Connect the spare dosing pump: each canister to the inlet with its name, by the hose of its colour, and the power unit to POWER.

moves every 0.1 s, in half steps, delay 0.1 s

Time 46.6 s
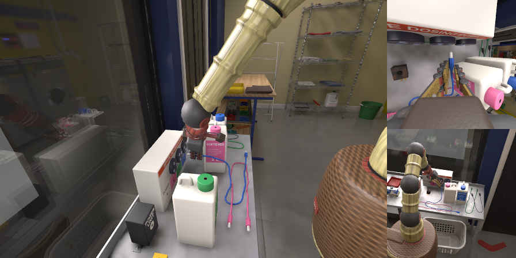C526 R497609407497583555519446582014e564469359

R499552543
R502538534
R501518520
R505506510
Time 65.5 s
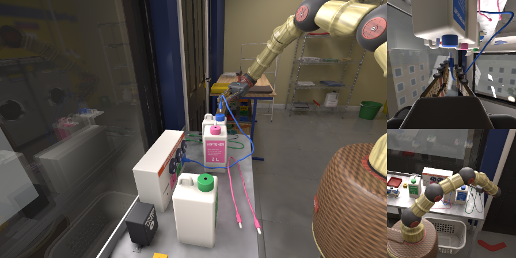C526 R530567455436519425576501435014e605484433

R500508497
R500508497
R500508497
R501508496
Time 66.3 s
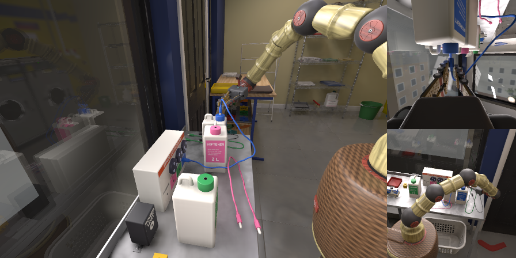C526 R530572455436519425576502435014e604487435

R501508496
hold
hold
hold
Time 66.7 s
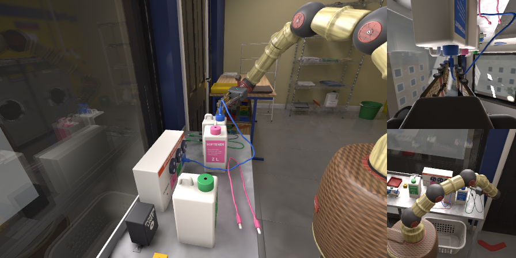C526 R530573455437518425577501436014e604488435

R503500494
hold
hold
R503504494501500499500
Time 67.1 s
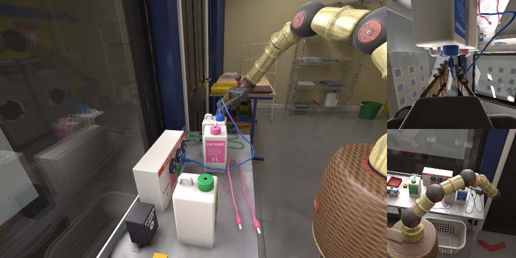C526 R530573455437519425577501436014e604488435

R504508493501500496500
R504512493503500494500
R504514493503500494500
R505514491
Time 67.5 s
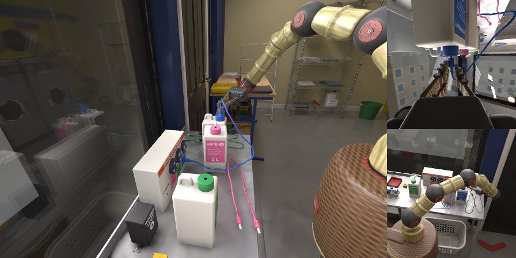C526 R530573455437520425576501436014e604488435

hold
hold
R503518494502498491500
R503522494502498489500
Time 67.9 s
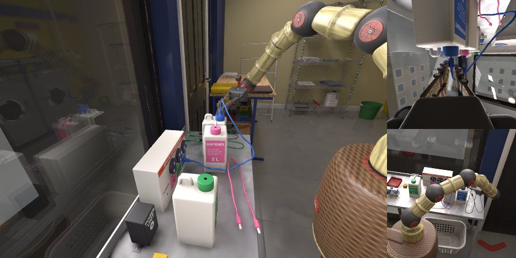C526 R530573455436520426576502435014e604488435

R503522494
hold
hold
hold
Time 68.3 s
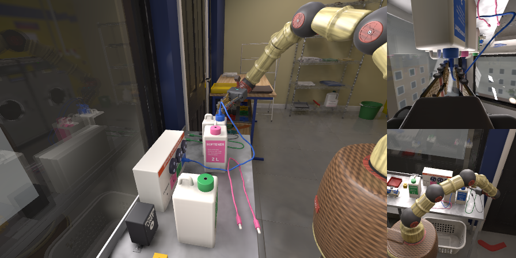C526 R530575455437521425577500436014e603489435

R503510494501500496500
R503504494501500499500
R501498496500500500500
R501492496
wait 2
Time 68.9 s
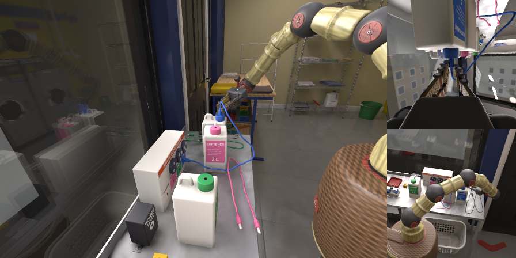C526 R530575455437521425576499436014e603488435

R501490496500500503514
hold
hold
hold
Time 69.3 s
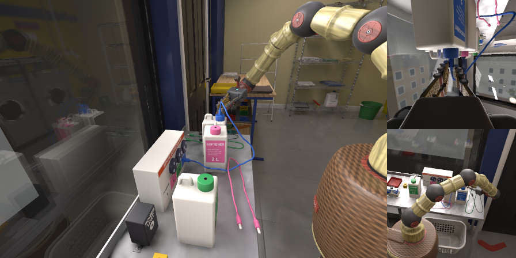C526 R530574455437521425577500436015e603487434

hold
hold
R501500499
hold
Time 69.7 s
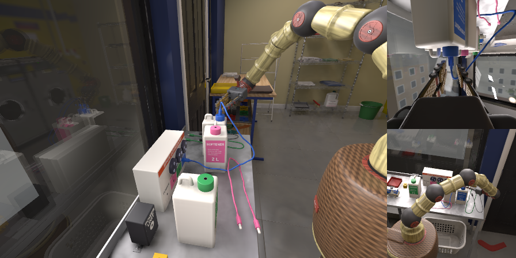C526 R530574455437521425577500436028e603488434

hold
hold
hold
R518492519
R537484542501500499500
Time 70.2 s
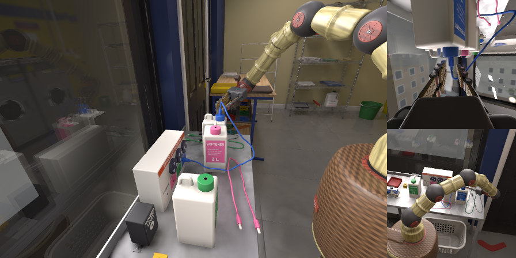C526 R530574455437521425577500436028e603488435

R554468560507496495500
R555448561512488492500
R537420545522476485500
R516398521532464477500
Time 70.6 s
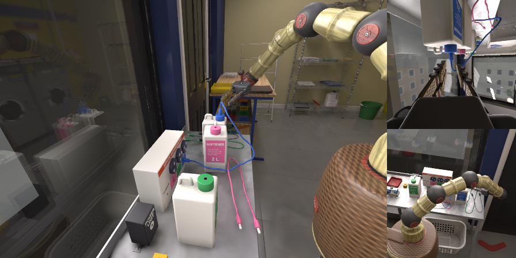C526 R540567468442527423580500440028e608487437

R500386497540458477500
R498390482543456480500
R496410466539454484500
R494430454535450489500
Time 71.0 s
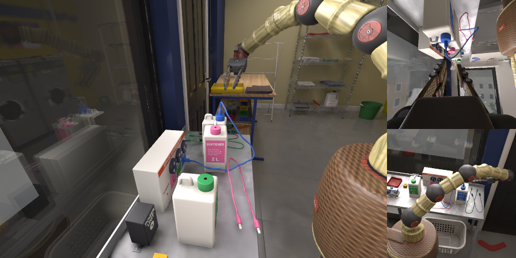C526 R540546468471555422594501465028e602474428

R488456443531446493500
R483466438531444496500
R483478433531444499500
R484480431533446503500
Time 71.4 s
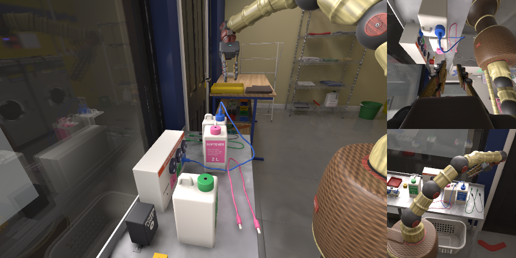C526 R538537457501573432600500502028e593465415

R486484433530446506500
R486482436530446509500
R483486436527446512500
R482484437528446514500
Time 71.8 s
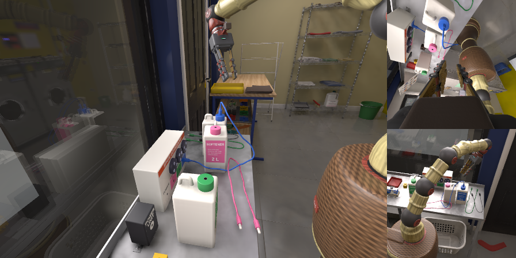C526 R534535444520586454592500540028e591453397

R483486436526448516500
R484486434525448520500
R484490434522448523500
R486494433519446523500
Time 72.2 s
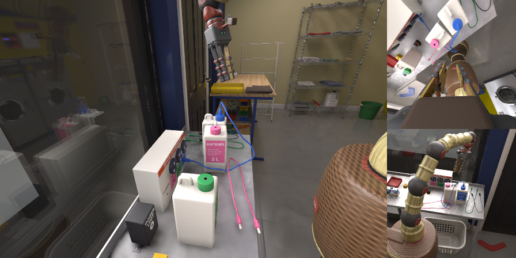C526 R530533431521595479570500571028e598442378

R487498434518446525500e546458431
R490502434515446528500
R494506432510448528500
R498516425507446525500
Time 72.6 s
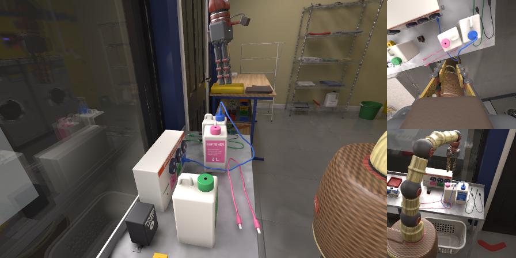C526 R527533417508600497538499592028e610434364

R501524419502444518500
R506536411501440511500
R512546410499440507500
R517554413499438507500
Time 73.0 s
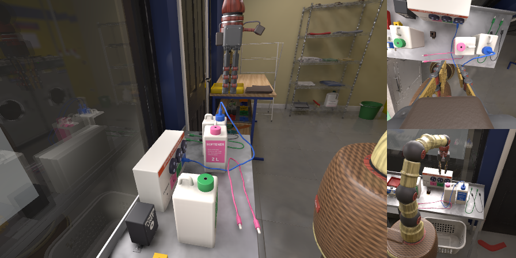C526 R528540399497600501498499600028e619432355

R523558418496438507500
R528562419495440506500
R529564424495440506500
R528566425495438506500
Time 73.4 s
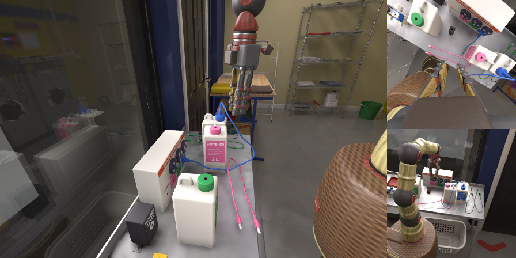C526 R532553382493600497456499590028e623432351

R528566425495438506500
R528568425493440505500
R527572432492440506500
R524580438492440503500
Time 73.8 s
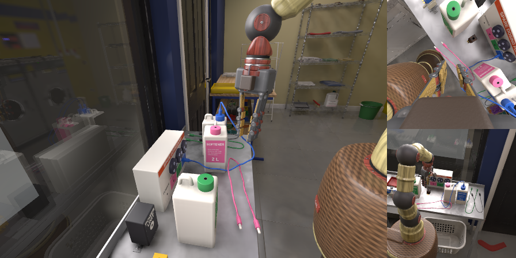C526 R537565368492599492425499567028e623433350

R520590448493448502500
R518600457493456499500
R514608470493462499500
R512612481493464499500
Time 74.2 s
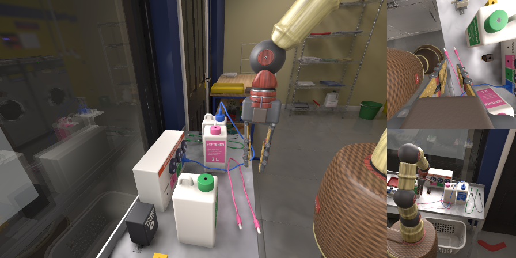C526 R541587356496599484405502531028e608440353

R508612488494466500500
R508610491496468499500
R507600490497478500500
R507588490499490501500
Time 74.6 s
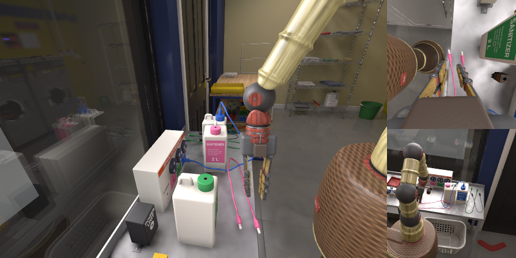C526 R542608353502598481401503510028e594449355

R505568491
R504548493500500500500
R501524496
hold
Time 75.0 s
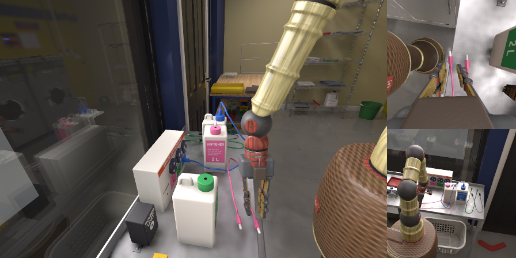C526 R543624351503598481400504504028e582460357

hold
hold
hold
hold
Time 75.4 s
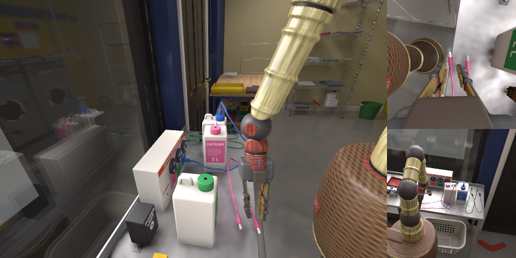C526 R543624351503598481400504505028e583460357

R502498504
hold
hold
hold
R508512497e497514500
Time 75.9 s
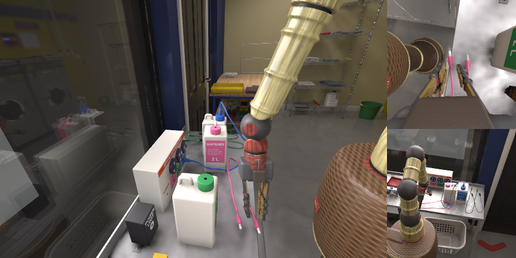C526 R543625351503598481400504505028e583460357

R510526495499502501500
R503524497
R483506504
R478502507
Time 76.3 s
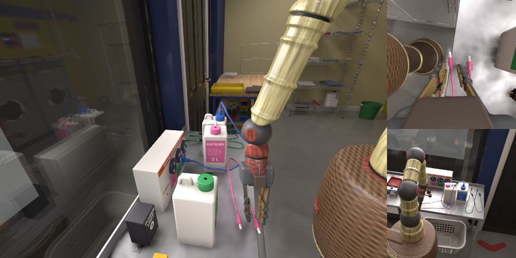C526 R543629351502598480400503506028e582464357

R476498508
R476494508
R479488508501500501500
R483476506
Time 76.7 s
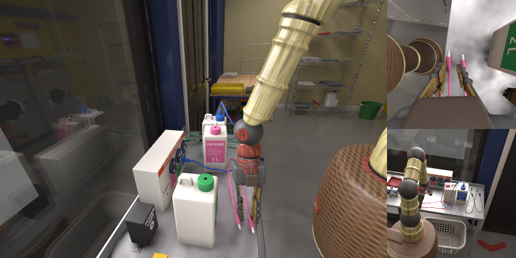C526 R538629352502598480400504506028e579465358

R487466505500500503500
R479472511500500506500
R471488514500498506500
R476498511
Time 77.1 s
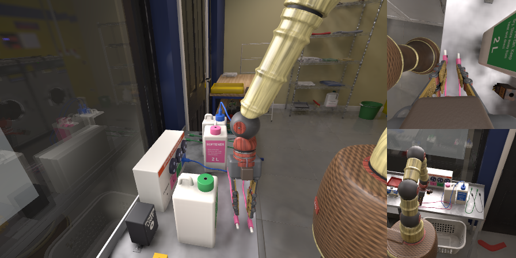C526 R533624354500598481400501506028e581462358

R490500505
R501498501500500503500
hold
hold
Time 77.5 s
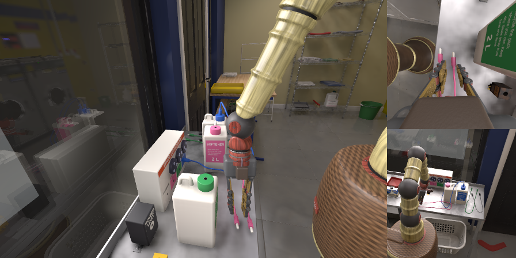C526 R531624355499598481400500505028e580463358

hold
hold
R499498501500502500500
R496498502500504500500
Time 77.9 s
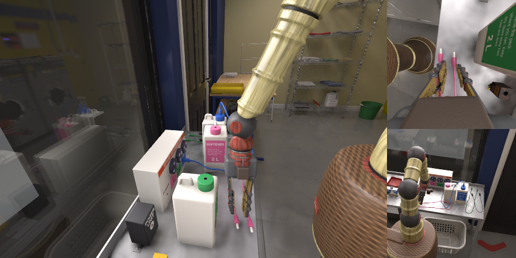C526 R531624355499598481400500505028e580463358

R493500502501506499500
R492500500501506499500
R494502500500504500500
R500504500
